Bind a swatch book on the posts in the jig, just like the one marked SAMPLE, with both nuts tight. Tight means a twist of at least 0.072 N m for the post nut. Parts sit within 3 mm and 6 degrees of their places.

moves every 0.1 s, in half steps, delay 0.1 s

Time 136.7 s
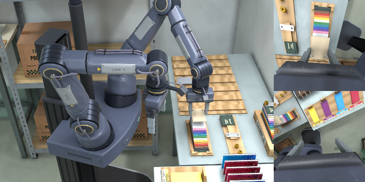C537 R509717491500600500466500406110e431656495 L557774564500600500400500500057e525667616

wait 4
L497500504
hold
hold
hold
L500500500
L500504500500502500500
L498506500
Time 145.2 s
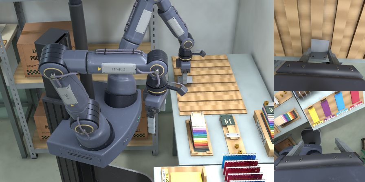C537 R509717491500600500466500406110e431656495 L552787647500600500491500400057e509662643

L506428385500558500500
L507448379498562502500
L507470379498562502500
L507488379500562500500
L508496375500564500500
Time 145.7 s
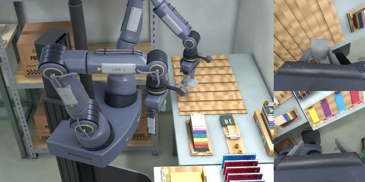C537 R509717491500600500466500406110e431656495 L554771616500600500441500420057e502658639

L505500377498564500500
L505500377498564500500
L507500377498562500500
L507502381498560500500
L505508399498552500500
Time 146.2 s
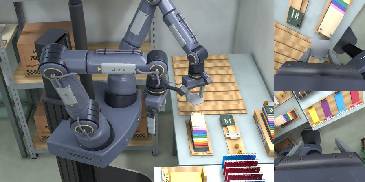C537 R509717491500600500466500406110e431656495 L556770582500600500405500468057e516662627

L503512423498540500500
L502514454500526500500
L500512478500512500500
L499508494
hold
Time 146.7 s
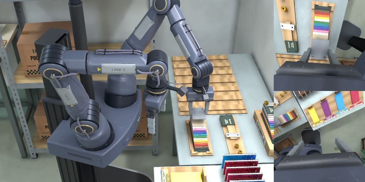C537 R509717491500600500466500406110e431656495 L557773564500600501400500500057e525666616

hold
hold
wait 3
L499500504
hold
hold
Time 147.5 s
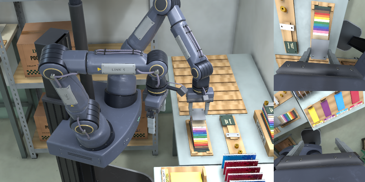C537 R509717491500600500466500406110e431656495 L557774564500600500400500500057e525667616

L498498500
hold
L498500500
L498502500
L498504500500502498500
L498506500
L498506502
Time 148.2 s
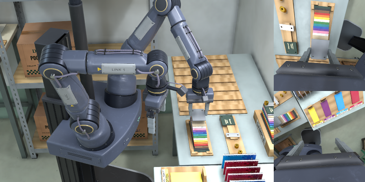C537 R509717491500600500466500406110e431656495 L557775564500600500400500501057e525667615

hold
hold
hold
L498502500
L498508500
L500514502
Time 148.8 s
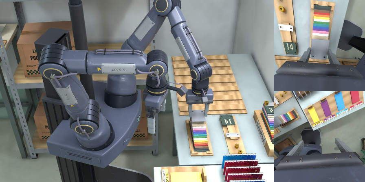C537 R509717491500600500466500406110e431656495 L557776564500600500400500501057e526667615

L500518502
L498514502
L498508500498500500510
L498502500498500500507
hold
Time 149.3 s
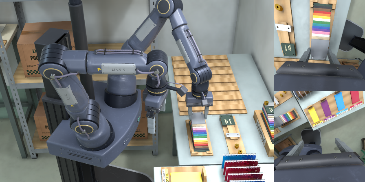C537 R509717491500600500466500406110e431656495 L557780564500600500400500501057e527669614

hold
hold
hold
L500488502
L500476502
L498464502
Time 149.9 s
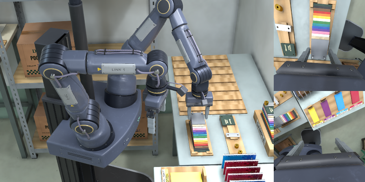C537 R509717491500600500466500406110e431656495 L557779564500600500400500501064e527668614

L498460502
L500472500
L500488500
hold
L502498502
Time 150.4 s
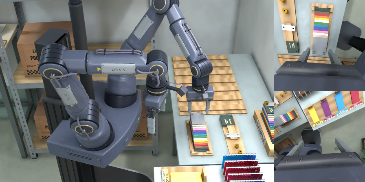C537 R509717491500600500466500406110e431656495 L557772564500600500400500501064e524666617

L515498507
L537500511500498500500
L572502519
L599506526500498500500
L614518530500498500500
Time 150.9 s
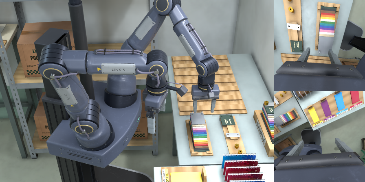C537 R509717491500600500466500406110e431656495 L566772566500600500400500500064e527668617

L607532529500498500500
L581540522
L554542514500498498500
L527538507
L508532503
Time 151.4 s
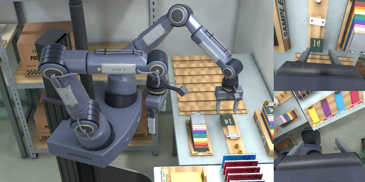C537 R509717491500600500466500406110e431656495 L591781572499600500400499499064e540681615

L500524502
L498516502
L500508500
L498504500
L498500502
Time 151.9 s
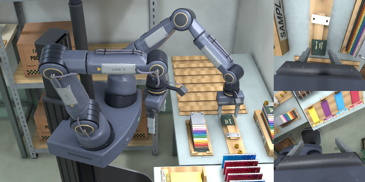C537 R509717491500600500466500406110e431656495 L593787572500600500400500498064e543684614

hold
hold
hold
L500504500
L500510500
L502520502
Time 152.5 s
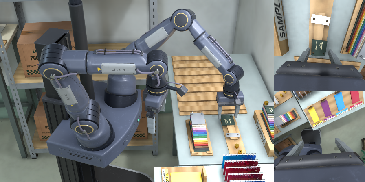C537 R509717491500600500466500406110e431656495 L593788572500600500400500498064e543684614

L502524502
L500518500
L498510500
hold
hold
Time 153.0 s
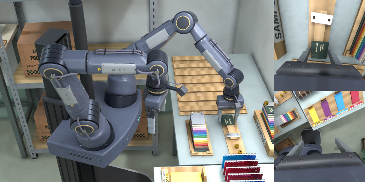C537 R509717491500600500466500406110e431656495 L593792572500600500400500498064e545687613

L498498500500500500483
hold
hold
hold
hold
hold
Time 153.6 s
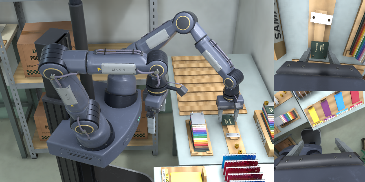C537 R509717491500600500466500406110e431656495 L593792572500600500400500498057e545687613

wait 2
L498490502
L494480501
L476456496
L455436490
L426424483500502500500
L403426477
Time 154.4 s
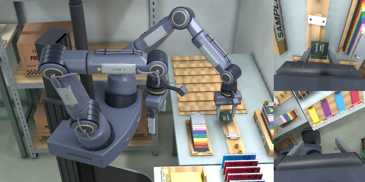C537 R509717491500600500466500406110e431656495 L588784571500600500400500498057e540680615

L393444475500502500500
L396466478
L416488481500502502500
L436504485
L465512492
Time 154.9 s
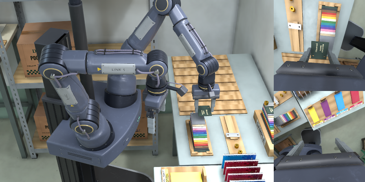C537 R509717491500600500466500406110e431656495 L562771565501600500400501500057e525667617

L482512497
L494508501
hold
hold
hold
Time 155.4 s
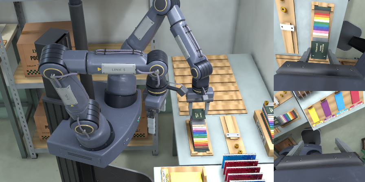C537 R509717491500600500466500406110e431656495 L557774564500600500400500500057e525666616

L498502502
L498504502
L500506502
L500506502
hold
hold
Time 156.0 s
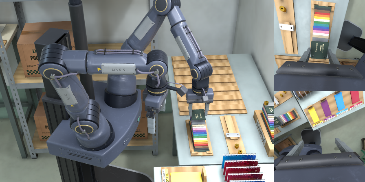C537 R509717491500600500466500406110e431656495 L557775564500600500400500500057e525667615

hold
L498506500
L498514500
L498514502
L498512502500500500510
L500506502502500500507
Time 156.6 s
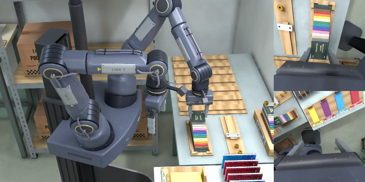C537 R509717491500600500466500406110e431656495 L557778564500600500400500500057e526668614

hold
hold
hold
hold
hold
